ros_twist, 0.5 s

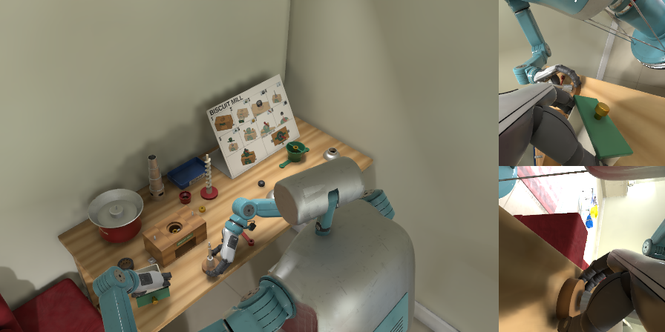R 467 95 17, 43 52 -74, -77 63 0, 52, tips 15 10 124, 21 78 126, 4 77 125. L 498 312 75, 40 -15 -91, 34 94 -1, 87, tips 15 4 125, 21 -101 126, 4 -96 126. Base. Camera -279 704 1290, 52 -55 -66, -71 -70 2

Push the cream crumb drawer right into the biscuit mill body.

right_twist: {linear: {x: -0.024, y: -0.077, z: 0.000}, angular: {x: 0.00, y: 0.00, z: 0.00}}
right_gripper: {position: 0.037}
right_thumb: {thumb_x: 0.000, thumb_y: 0.000, thumb_z: 0.000}
right_index: {index_x: 0.000, index_y: 0.000, index_z: 0.000}
right_middle: {middle_x: 0.000, middle_y: 0.000, middle_z: 0.000}
left_twist: {linear: {x: 0.000, y: 0.000, z: 0.000}, angular: {x: 0.00, y: 0.00, z: 0.00}}
left_gripper: {position: 0.072}
left_thumb: {thumb_x: 0.000, thumb_y: 0.000, thumb_z: 0.000}
left_index: {index_x: 0.000, index_y: 0.000, index_z: 0.000}
left_middle: {middle_x: 0.000, middle_y: 0.000, middle_z: 0.000}
cmd_vel: {linear: {x: 0.000, y: 0.000}, angular: {z: 0.000}}
